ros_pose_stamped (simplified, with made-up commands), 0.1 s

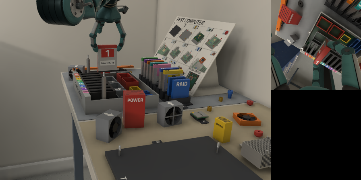R 278 390 171, -1 18 -98, 12 -98 -18, 123, tips 0 -116 131, 40 23 155, -41 23 155. Base. Camera 161 -608 331, 22 92 -32, 98 -22 3
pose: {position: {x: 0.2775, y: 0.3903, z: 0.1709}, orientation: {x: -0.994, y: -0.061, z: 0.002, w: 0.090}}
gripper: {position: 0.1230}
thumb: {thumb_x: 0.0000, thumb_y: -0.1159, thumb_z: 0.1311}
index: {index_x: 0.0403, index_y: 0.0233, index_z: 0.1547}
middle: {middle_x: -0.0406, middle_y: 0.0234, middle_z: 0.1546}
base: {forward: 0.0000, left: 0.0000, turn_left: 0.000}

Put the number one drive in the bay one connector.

pose: {position: {x: 0.2332, y: 0.4145, z: 0.1708}, orientation: {x: -0.994, y: -0.060, z: 0.005, w: 0.093}}
gripper: {position: 0.1081}
thumb: {thumb_x: 0.0000, thumb_y: -0.1163, thumb_z: 0.1317}
index: {index_x: 0.0218, index_y: 0.0126, index_z: 0.1511}
middle: {middle_x: -0.0222, middle_y: 0.0128, middle_z: 0.1511}
